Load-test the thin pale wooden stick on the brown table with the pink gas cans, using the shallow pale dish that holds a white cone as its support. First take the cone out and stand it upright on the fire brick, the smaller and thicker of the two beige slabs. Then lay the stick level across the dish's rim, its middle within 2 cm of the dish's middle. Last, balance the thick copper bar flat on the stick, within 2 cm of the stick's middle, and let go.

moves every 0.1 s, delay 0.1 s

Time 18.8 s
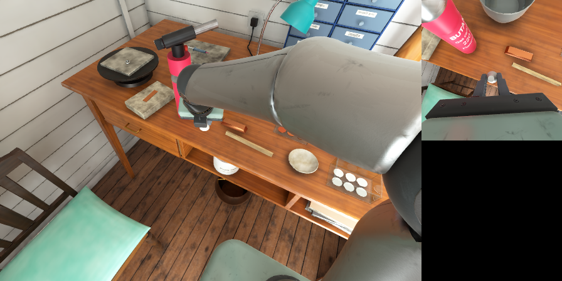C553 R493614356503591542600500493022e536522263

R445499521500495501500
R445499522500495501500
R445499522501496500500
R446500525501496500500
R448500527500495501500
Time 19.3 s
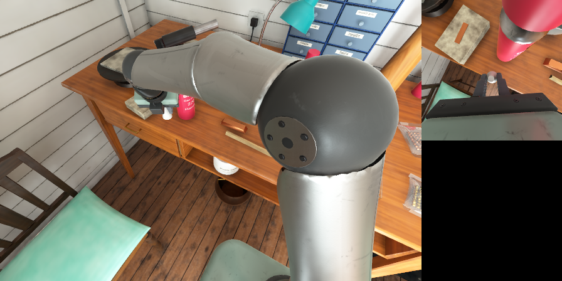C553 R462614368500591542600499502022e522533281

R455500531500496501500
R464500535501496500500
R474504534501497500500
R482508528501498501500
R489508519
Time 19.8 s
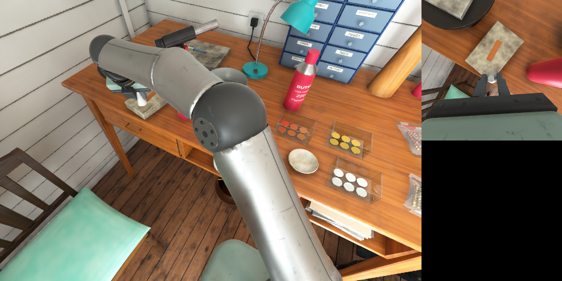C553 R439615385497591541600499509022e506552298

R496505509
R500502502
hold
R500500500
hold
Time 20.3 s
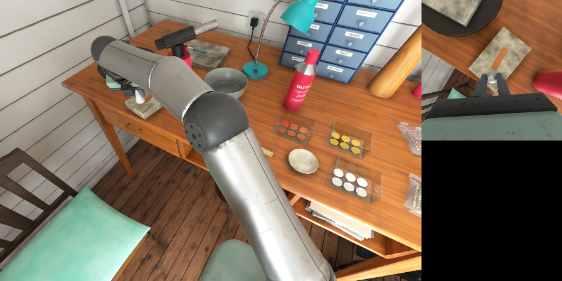C553 R436617390496591542600500510022e503558302

hold
R502506497
R505513496
R505513497
R502511498
R501507499
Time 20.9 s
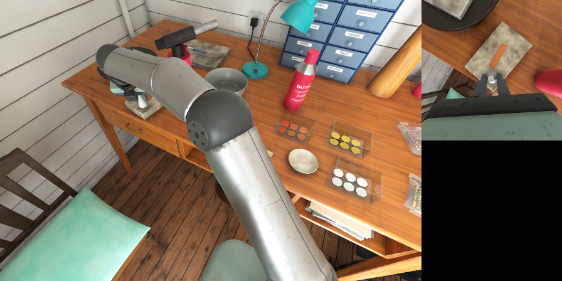C553 R438622389496591542600500510022e504556301

R500504500
hold
R500501500
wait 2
R500501500500499500526
hold
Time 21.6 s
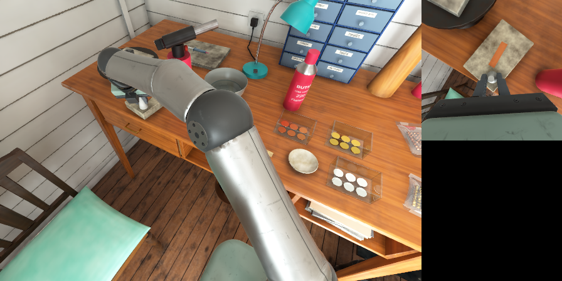C553 R438624389496590542600500510022e504556301

hold
hold
R500495498
R501487494
R502477487
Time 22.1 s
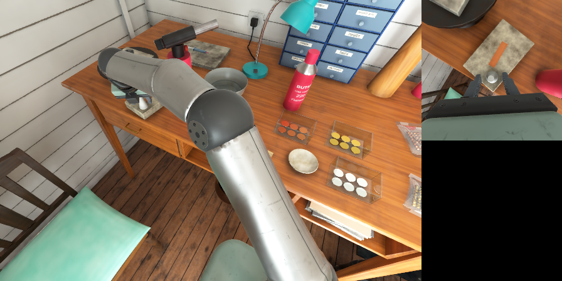C553 R438623388495590542599500511048e504556301

R505469480499499499500
R511473473498497499500
R520485465496494499500
R530496461495490499500
R538504462494488498500
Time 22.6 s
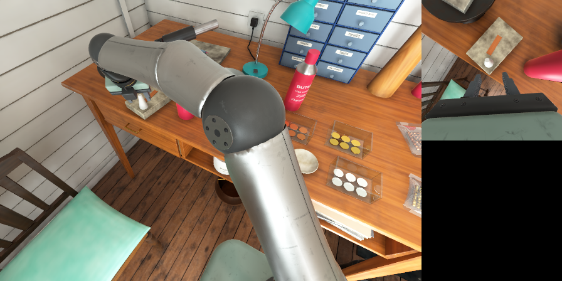C553 R443611376494592539599500516048e512543292

R545508467493487498500
R549509473493486497500
R553509478493485496500
R554510482493485496500
R555510486493486496500
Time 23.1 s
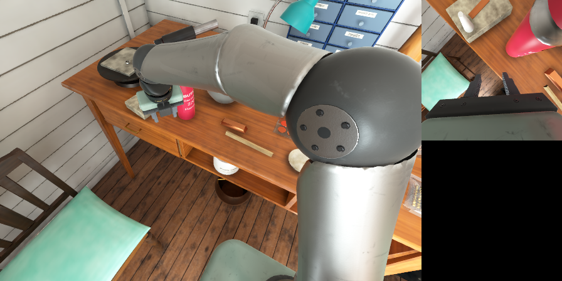C553 R468615359490596527592498540048e532529280

R556509488493486496500
R557509489493485496500
R557509491494486496500
R556509493494486496500
R557509494494486495500
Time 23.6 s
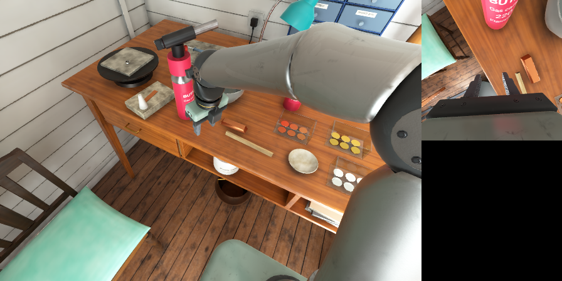C553 R499620352492599513577498564048e544525272

R556508495495486495500
R553507497495487495500
R545506499496490496500
R533505500497493497500
R521503500498495497500
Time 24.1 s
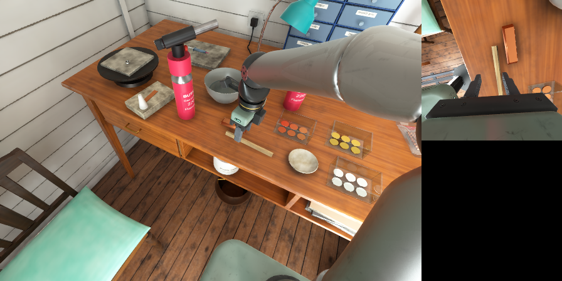C553 R528624350498600502559500581048e552524271

R510502501
hold
R500500500500500500500
hold
hold
R501507502500500500484
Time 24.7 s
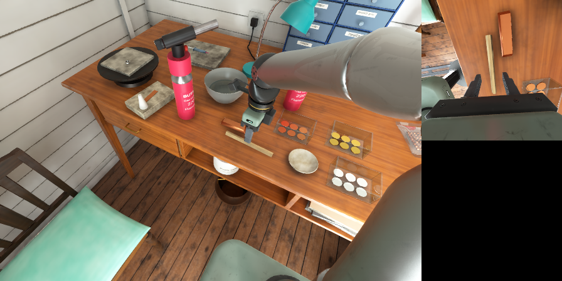C553 R534625350500600500555500583048e553525272

R501514503
R501520504501500499500
R501522503
R500519502
R500513501
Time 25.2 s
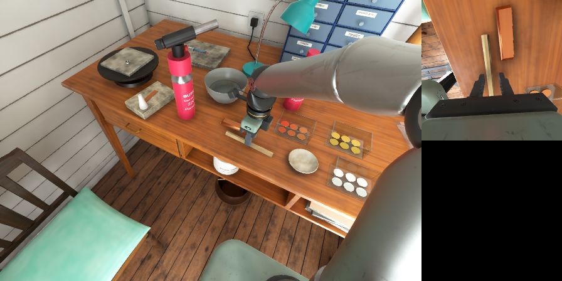C553 R534634351501600501555499583032e554527276

R500507500
R500504500
R500502500
hold
hold
R500501500500500500468
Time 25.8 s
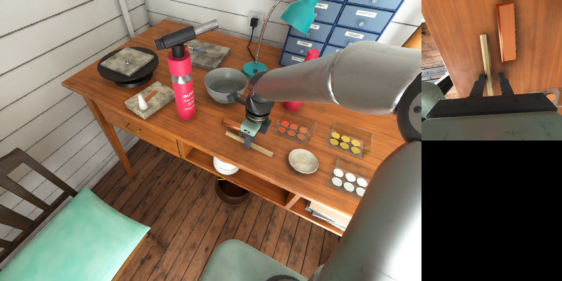C553 R534637352501600501555499583032e554528279

hold
hold
hold
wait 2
R501493500
R501483500
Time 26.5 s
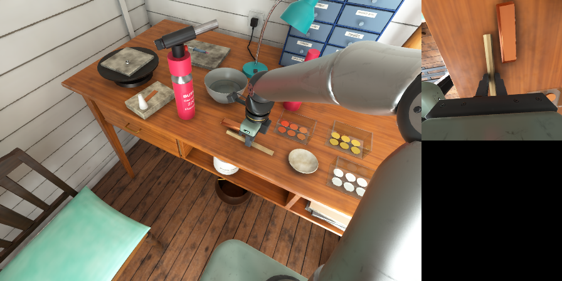C553 R534636351501600501555499584014e554528278

R504471498500501500500
R509464495500504500500
R522471488500511500500
R536483481500518500500
R546492475499523501500
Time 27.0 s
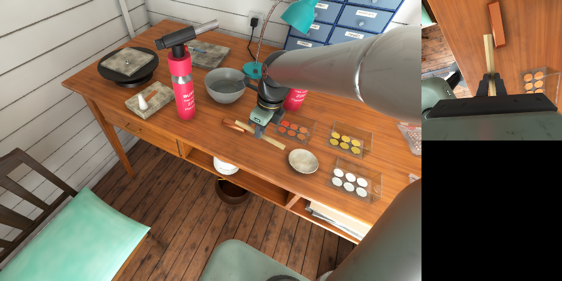C553 R542622348501600501565498576014e553524268

R551497472499525501500
R552501472499525500500
R549503473500524500500
R537508480500518500500
R524513487499512500500
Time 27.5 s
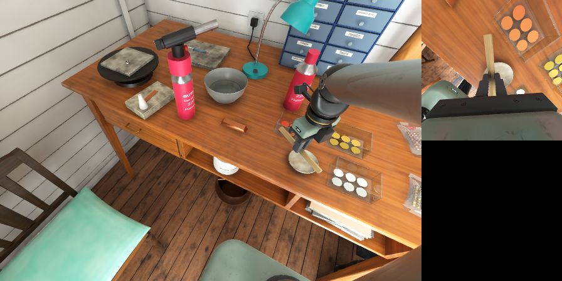C553 R568622333500600501592500540014e553520255

R512512494
hold
R500502500
hold
hold
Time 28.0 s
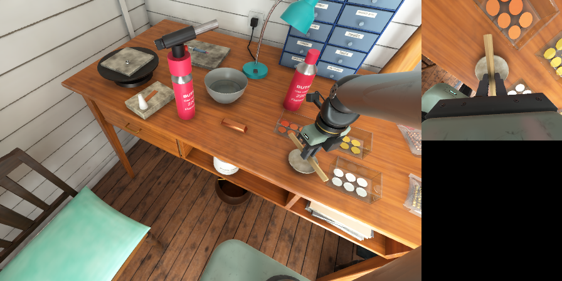C553 R573626330500600500594500533014e554520255

hold
R500506500
R501512501
R501513501
R500510500
R500507500
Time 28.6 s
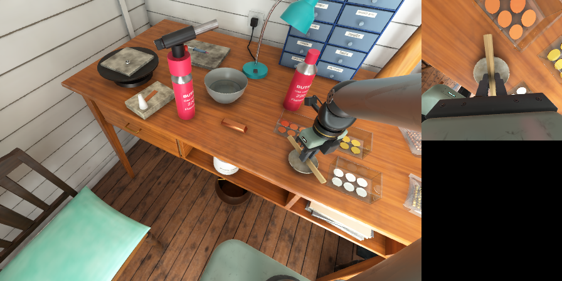C553 R573630331500600500594500533014e556521257

R500504500
R500502500
hold
hold
R500500500
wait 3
R500500500500500500532
hold
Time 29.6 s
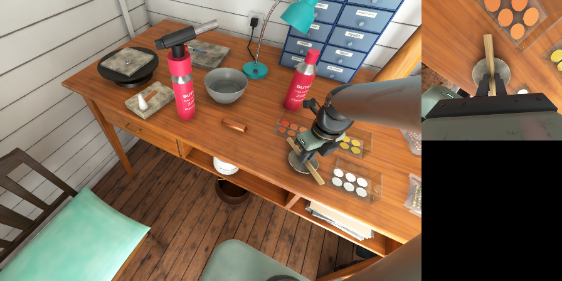C553 R573631331500600500594500533014e556521258

hold
hold
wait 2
R500492500
R499483500
R496475503500499500500
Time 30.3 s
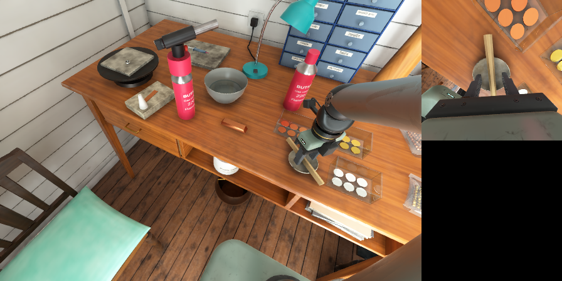C553 R573630331500600500594500533046e556521258

R491472508500497500500
R481481514500492500500
R471492522500488500500
R464500529500485500500
R460505531500483500500
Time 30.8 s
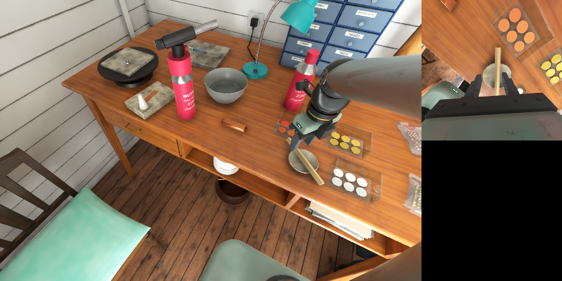C553 R565619337500600500590500544046e553521257

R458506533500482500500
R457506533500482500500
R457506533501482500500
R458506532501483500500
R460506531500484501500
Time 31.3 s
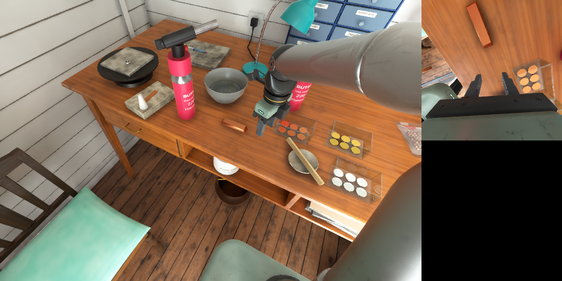C553 R542622355500600500570500571046e555526274

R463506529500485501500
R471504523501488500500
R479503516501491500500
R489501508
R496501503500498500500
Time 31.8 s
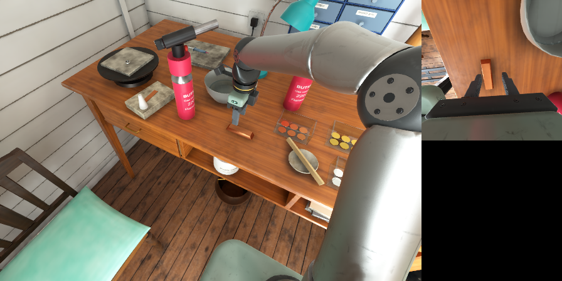C553 R524625369500600500550500587046e553534289

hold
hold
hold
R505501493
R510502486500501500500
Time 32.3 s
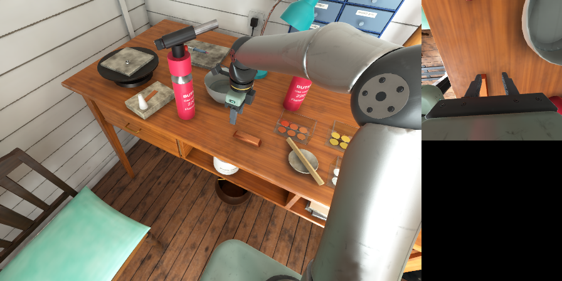C553 R523625370500600500548500588046e552534290

R514503480
R515506477500501500500
R513512480
R509518486
R505519493
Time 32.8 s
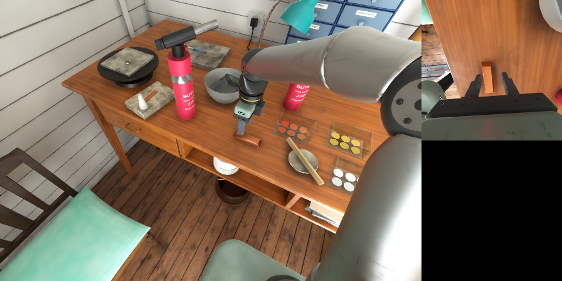C553 R530629360500600500550500587046e554530282

R502517497
R500512500
R500505500
R500501500
hold
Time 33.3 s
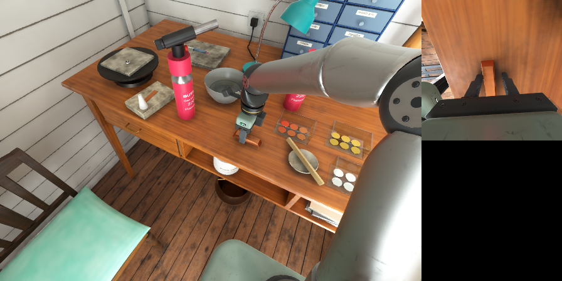C553 R531636358500600500549500587046e555531284

hold
hold
R503499496
R506498492
R505500494
hold
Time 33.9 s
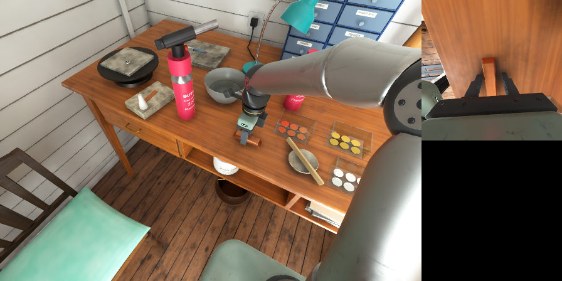C553 R532636356500600500550500587046e555530282

R500501500
hold
hold
hold
R500500500500500500460
R500500500500500500460
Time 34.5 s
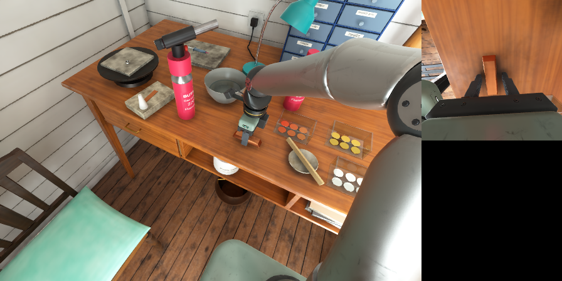C553 R533636355500600500550500587046e555530282

R500500500500500500460
R500500500500500500490
R500496500500500500490
R500488500500500500490
R502476499
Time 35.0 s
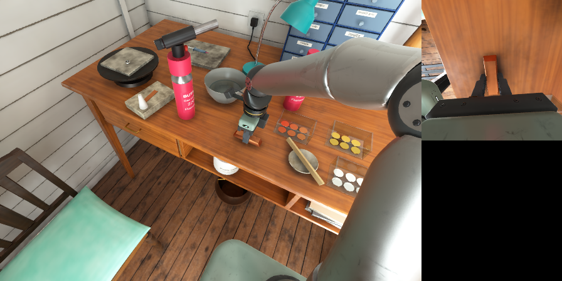C553 R533635355500600500550500587026e555529281

R505466497500502501500
R512466493499506502500
R522475486497511502500
R533486481496517503500
R540494476496521504500
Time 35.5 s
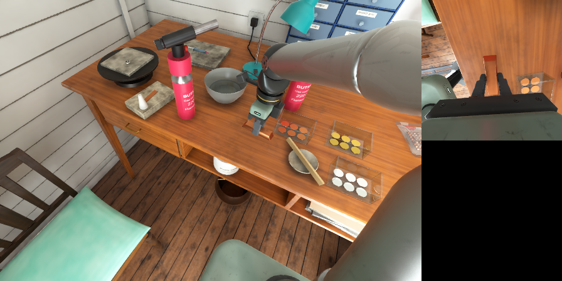C553 R540620351497600498560503580026e555525272

R544498473495522504500
R545498472495522504500
R544499474496522505500
R542500475497522505500
R534505480497518504500
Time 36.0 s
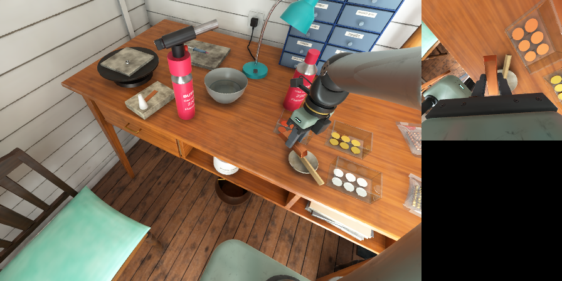C553 R564620336486599493587515547026e557522261

R523511486498512502500
R512511493499506501500
R505506497
R501502500
hold
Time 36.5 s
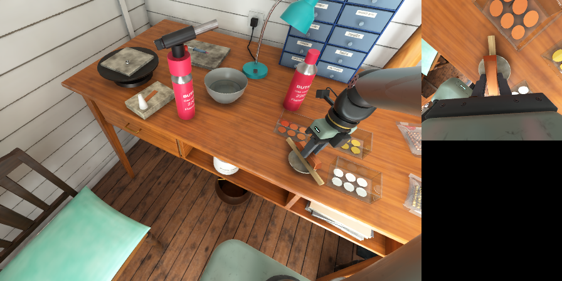C553 R573624331482598494593520532026e560522259

hold
R500505500
R500511500
R500510500
R500506500
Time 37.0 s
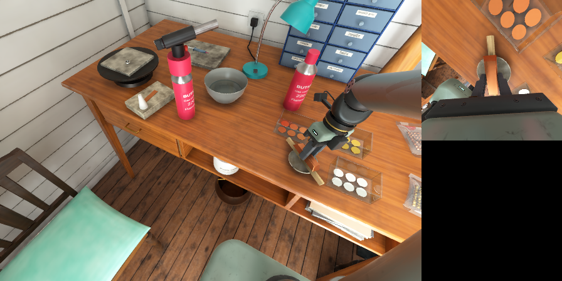C553 R573627331482598494593520532026e560522261

R500504500
R500503500
hold
hold
R500499500
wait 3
R500500500500500500524
hold
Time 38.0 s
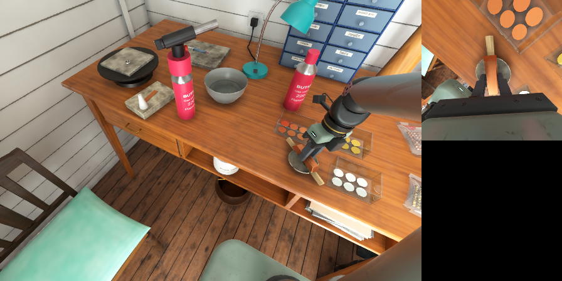C553 R573629331482598494593519533026e561523262

hold
hold
R501498500
R502491500
R503482500
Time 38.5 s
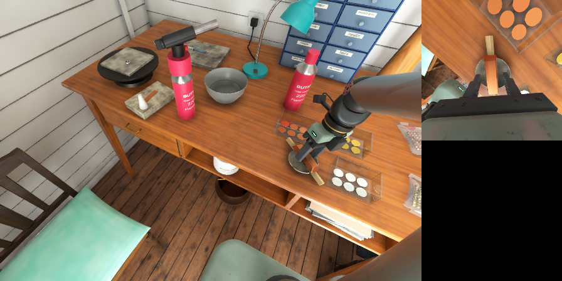C553 R573628331482598494593519533050e561523262

R504470500
R502462496
R497460489
R494464485
R494471486
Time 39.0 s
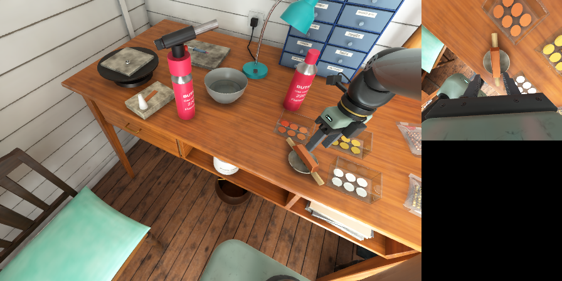C553 R573610328482598494593519533050e555520254

R496480489
R498489494
R499496498
hold
hold
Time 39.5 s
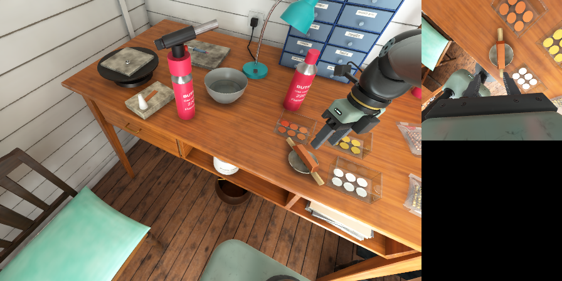C553 R572602324482598494593519532050e550519247

hold
hold
hold
hold
hold
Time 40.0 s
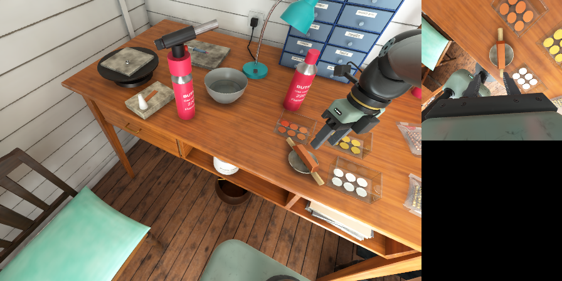C553 R572602324482598494593519532050e550519247

hold
hold
hold
hold
hold
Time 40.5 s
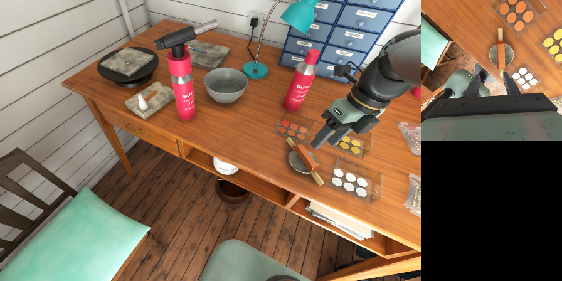C553 R572602324482598494593519532050e550519247

done
